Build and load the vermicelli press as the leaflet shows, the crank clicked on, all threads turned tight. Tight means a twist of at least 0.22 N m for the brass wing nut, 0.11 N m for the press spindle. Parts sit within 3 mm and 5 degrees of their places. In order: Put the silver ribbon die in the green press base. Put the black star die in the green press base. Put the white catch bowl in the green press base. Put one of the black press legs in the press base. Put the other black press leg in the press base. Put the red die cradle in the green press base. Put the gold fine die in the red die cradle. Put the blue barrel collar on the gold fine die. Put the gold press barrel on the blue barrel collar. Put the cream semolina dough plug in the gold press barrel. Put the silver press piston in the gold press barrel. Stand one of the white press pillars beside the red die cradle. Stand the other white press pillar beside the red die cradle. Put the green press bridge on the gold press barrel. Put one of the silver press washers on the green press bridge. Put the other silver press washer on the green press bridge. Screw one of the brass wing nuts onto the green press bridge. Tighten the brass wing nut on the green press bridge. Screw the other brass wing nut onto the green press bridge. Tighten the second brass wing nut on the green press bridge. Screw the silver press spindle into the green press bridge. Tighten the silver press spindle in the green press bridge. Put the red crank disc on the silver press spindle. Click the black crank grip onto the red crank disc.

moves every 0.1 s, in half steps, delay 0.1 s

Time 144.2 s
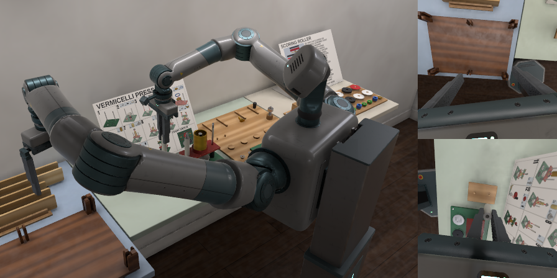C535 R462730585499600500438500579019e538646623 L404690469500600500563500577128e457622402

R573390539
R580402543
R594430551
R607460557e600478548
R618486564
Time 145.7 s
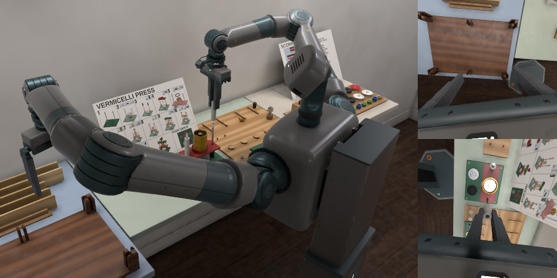C535 R508709610500600500438500579019e587636644 L404690469500600500563500577128e457622402

hold
R503506500
R503516500
R503522500
R503522500
R503522500
R503526500
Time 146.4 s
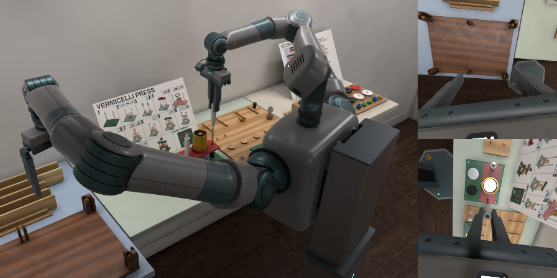C535 R508712610500600500438500579019e586637645 L404690469500600500563500577128e457622402

R503532500
R503540500
R503550500
R503560500e488526508
R503570500
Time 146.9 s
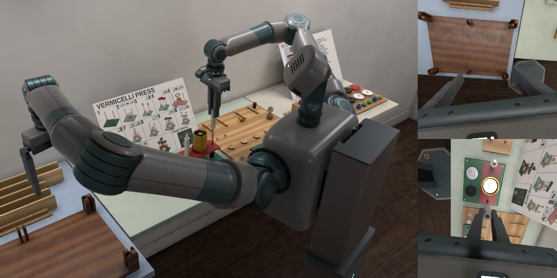C535 R508719610500600500438500579019e585641646 L404690469500600500563500577128e457622402

R503576500
R503574500
R503566500
R503550500
R503534500
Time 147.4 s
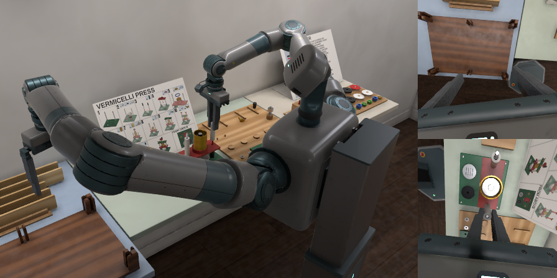C535 R508734610500600500438500579019e583648648 L404690469500600500563500577128e457622402

R503520500
hold
hold
hold
R503498500500500500513
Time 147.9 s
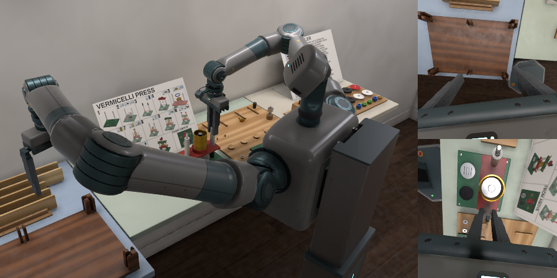C535 R508739610500600500438500579019e582651648 L404690469500600500563500577128e457622402

hold
hold
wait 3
R503482500
R503464500e503478494
R503438500
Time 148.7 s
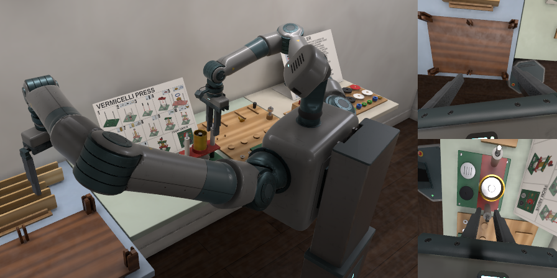C535 R508738610500600500438500579032e582651648 L404690469500600500563500577128e457622402

R504422501
R517414505
R536422511
R566464522
R593512531e591516518
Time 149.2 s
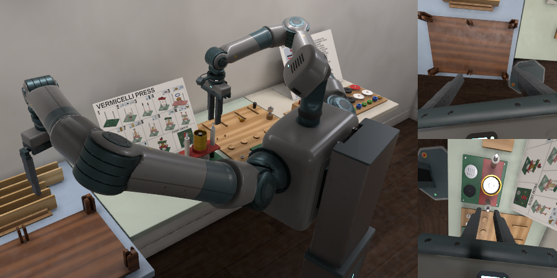C535 R510724611500600500438500579032e587643647 L404690469500600500563500577128e457622402

R609550537e603538524
R615568540500500500540e610550522
R615574540500500500540e613558519
R615576537500502500531e614560512
R615576537
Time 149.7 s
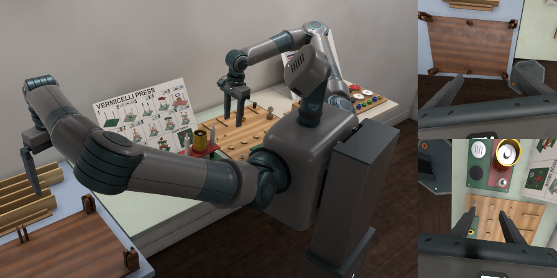C535 R530732618499600500438500579073e608650651 L404690470500600500563500577128e457622402

R615576537
R614576539
R614576539
R608572536
R601566532
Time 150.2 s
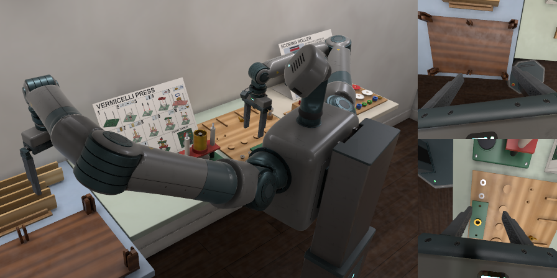C535 R553748627499600500439500579078e634664651 L404690469500600500563500577128e457622402

R582554526
R562540518
R536522511
R517510505
R507502501
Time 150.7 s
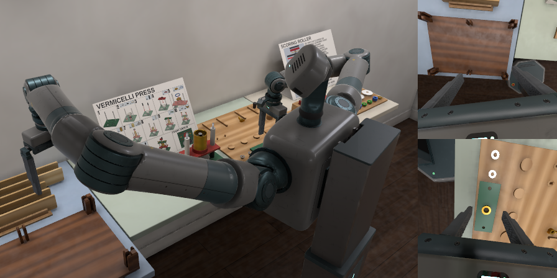C535 R569759632499600500439500579078e652674645 L404690470500600500563500577128e457622403

hold
hold
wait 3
R499498499
hold
R500498497
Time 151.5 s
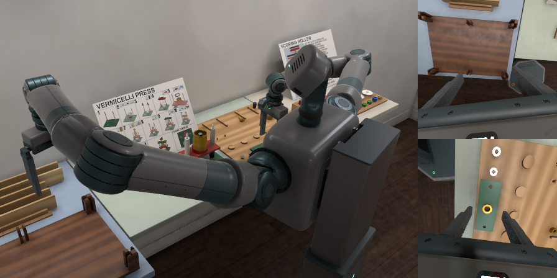C535 R570759632500600500439500579078e652674645 L404690470500600500563500577128e457622403

hold
hold
R501510499
R501524499
R501538499
R501546499
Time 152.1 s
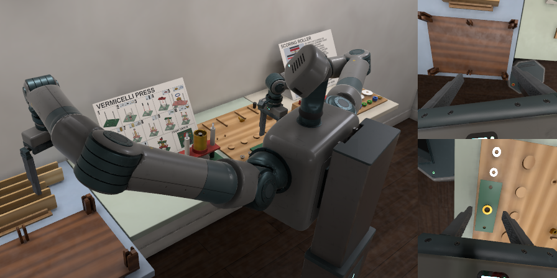C535 R570760632500600500439500579078e652674645 L404690470500600500563500577128e457622403

R501542499
R501534499
hold
hold
R503502500
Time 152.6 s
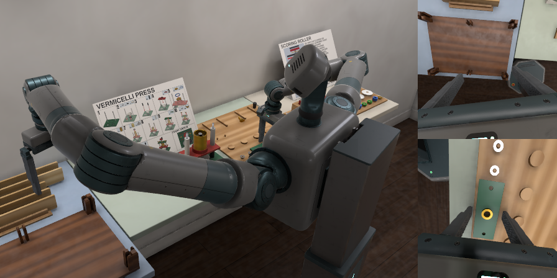C535 R570768632500600500439500579078e650676646 L404690470500600500563500577128e457622403

R503500500500500500474
hold
hold
R501498499
hold
R501498499500500500491
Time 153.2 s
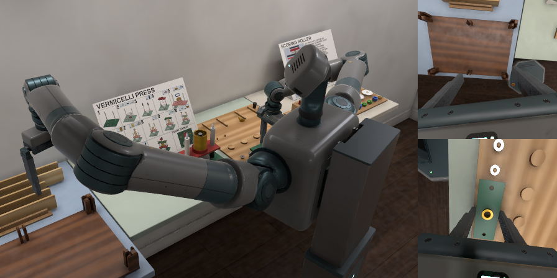C535 R570769632500600500439500579060e650676646 L404690470500600500563500577128e457622403

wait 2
R501482499
R501464499
R497438497
R490420493
R471410484
R448408477
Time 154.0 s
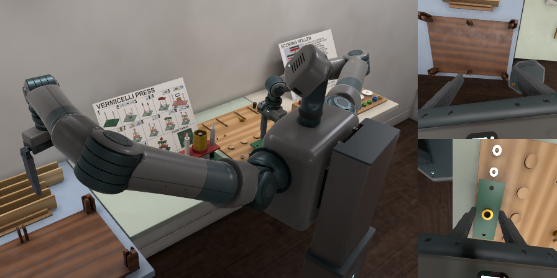C535 R569761632500600500439500579060e651675646 L404690470500600500563500577128e457622403

R426408468
R413406461
R408404459e386432524
R406404458500498500500e386426518
R406404458e386424509
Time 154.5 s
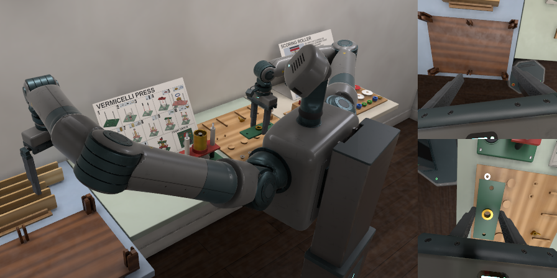C535 R555742626500600500439500579060e636665650 L404690470500600500563500577128e457622403

R406406458e387426502
R402414456e384432497
R394424452e378436491
R387450449e366448486
R381474446e359462482
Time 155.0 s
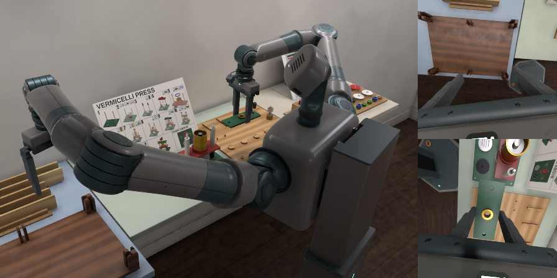C535 R534724617500600500439500579060e612650651 L404690470500600500563500577128e457622403

R377492445e357474478
R374500445e357484473
R380504447e367488468
R390504451
R410504462
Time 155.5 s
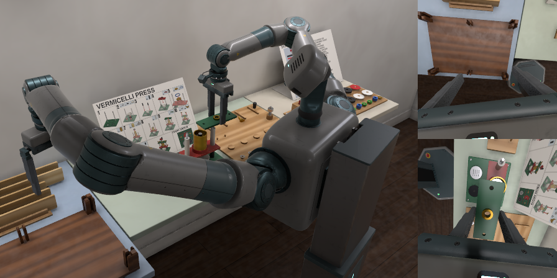C535 R509722606501600500439501579060e583644646 L404690469500600500563500577128e457622402

R434502472
R462500485
hold
hold
hold
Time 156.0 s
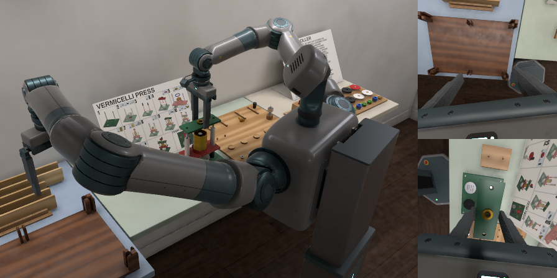C535 R495723600500600500438500579060e569643642 L404690469500600500563500577128e457622402

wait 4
R504498501
hold
hold
hold
R506506500
R506514500
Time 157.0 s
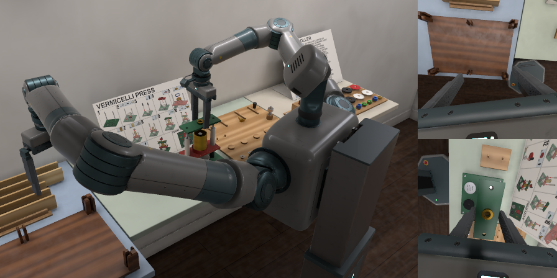C535 R495723601500600500438500579060e569644642 L404690469500600500563500577128e457622402

R504520498
R503522500
R503526500
R503530500
R503532500
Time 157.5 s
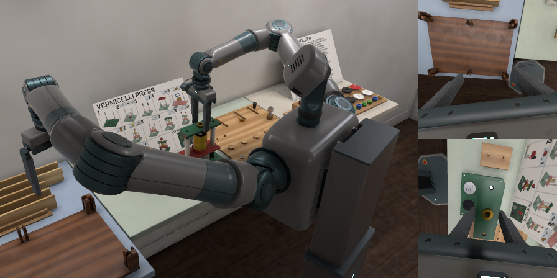C535 R496727600500600500438500579060e569646643 L404690469500600500563500577128e457622402

R503528500
R503518500
hold
hold
R503498500
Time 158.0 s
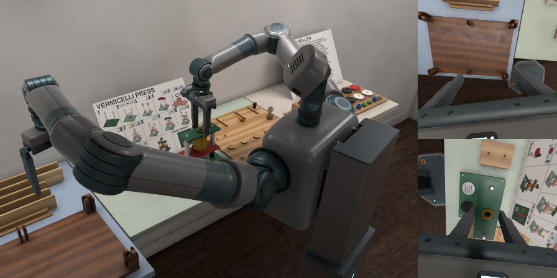C535 R496732600500600500438500579060e568649643 L404690469500600500563500577128e457622402

hold
hold
R503500500500500500512
hold
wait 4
R504482501
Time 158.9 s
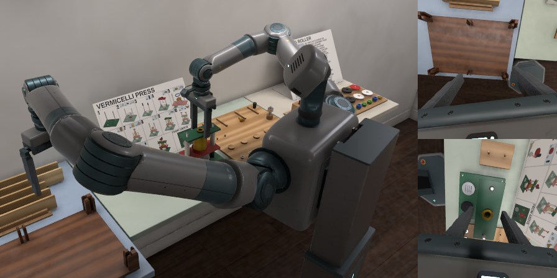C535 R496733600500600500438500579072e568649643 L404690469500600500563500577128e457622402

R504466501
R516442504e517468496
R533432506e533464500
R566442514e563468511
R597466518e587488523
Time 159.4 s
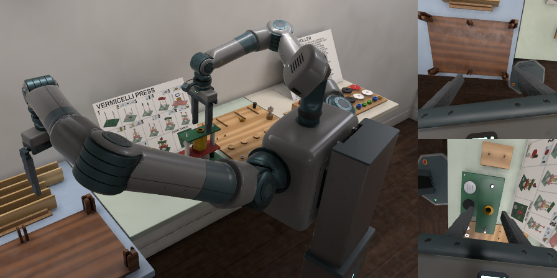C535 R497725601500600500438500579072e571645643 L403690469500600500563500577128e457622402

R619488524e610498530
R627504527500500500467
R616532524
R601562519
R583590516
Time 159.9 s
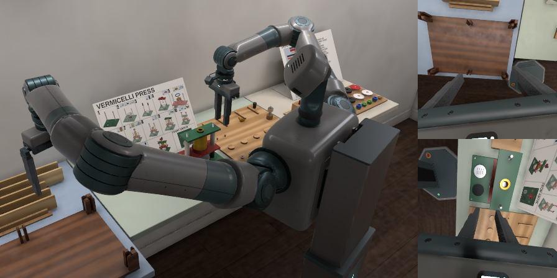C535 R519723605499600500438499579039e592644648 L404690469500600500563500577128e457622402

R569606514
R560614511e538566518
R557616509e530562514
R554610509
R550598508
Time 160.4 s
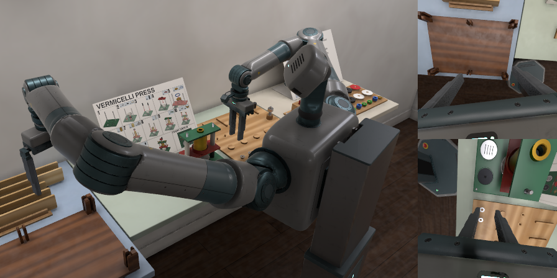C535 R533744609500600500438500579039e603657653 L404690469500600500563500577128e457622402

R540578507
R529558504
R517534502
hold
hold
